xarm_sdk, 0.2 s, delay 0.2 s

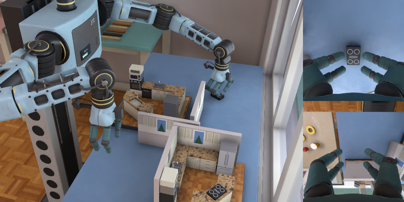R 327 -346 227, 0 0 -100, -2 100 0, 50, tips 19 -33 131, 19 33 131, -19 33 131, -19 -33 131. L 582 286 19, 0 0 -100, 52 86 0, 33, tips 19 25 109, 19 -25 109, -19 -25 109, -19 24 110. Base. Camera 662 -1007 894, -23 77 -59, 96 29 0
right.set_servo_cartesian([327.1, -346.5, 226.8, 179.9, 0.0, -178.7])
right.set_gripper_position(384)
right.move_thumb(18.6, -33.3, 130.7)
right.move_index(18.6, 33.4, 131.2)
right.move_middle(-18.6, 33.0, 130.9)
right.move_ring(-18.6, -33.1, 130.7)
left.set_servo_cartesian([581.9, 285.7, 19.4, -180.0, 0.0, 149.0])
left.set_gripper_position(252)
left.move_thumb(18.6, 24.7, 109.2)
left.move_index(18.6, -24.7, 109.3)
left.move_middle(-18.6, -24.6, 109.3)
left.move_ring(-18.6, 24.3, 109.5)
base.move(0.0, 0.0, 0.0)

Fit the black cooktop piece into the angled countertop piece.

right.set_servo_cartesian([327.4, -346.3, 226.7, 179.9, 0.0, -178.7])
right.set_gripper_position(389)
right.move_thumb(18.6, -33.4, 130.7)
right.move_ring(-18.6, -32.9, 130.8)
left.set_servo_cartesian([582.2, 284.9, 1.6, -180.0, -0.1, 148.5])
left.set_gripper_position(255)
left.move_thumb(18.6, 24.2, 109.4)
left.move_index(18.6, -24.4, 109.4)
left.move_middle(-18.6, -24.3, 109.3)
left.move_ring(-18.6, 24.3, 109.4)
